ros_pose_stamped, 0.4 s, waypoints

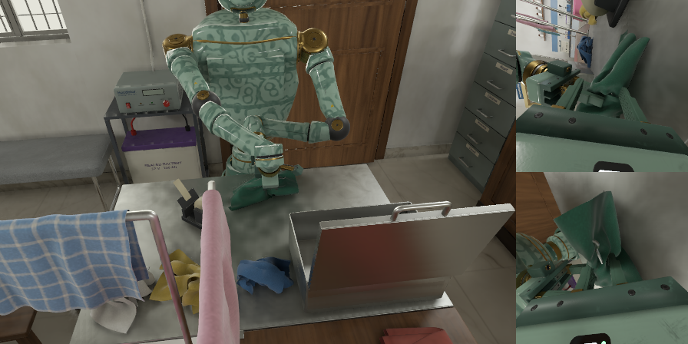R 463 64 56, -53 2 -85, 85 2 -53, 24. L 433 29 69, 94 2 -34, -34 0 -94, 66. Base. Camera 1381 25 769, -81 0 -59, 3 100 -3
right_pose: {position: {x: 0.4634, y: 0.0635, z: 0.0558}, orientation: {x: -0.676, y: -0.684, z: 0.185, w: 0.204}}
right_gripper: {position: 0.0242}
left_pose: {position: {x: 0.4325, y: 0.0294, z: 0.0694}, orientation: {x: -0.581, y: 0.575, z: -0.402, w: 0.413}}
left_gripper: {position: 0.0656}
base: {forward: 0.0000, left: 0.0000, turn_left: 0.000}

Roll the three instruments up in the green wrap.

right_pose: {position: {x: 0.4632, y: 0.0635, z: 0.0564}, orientation: {x: -0.676, y: -0.683, z: 0.185, w: 0.204}}
right_gripper: {position: 0.0148}
left_pose: {position: {x: 0.4340, y: 0.0296, z: 0.0690}, orientation: {x: -0.580, y: 0.576, z: -0.403, w: 0.412}}
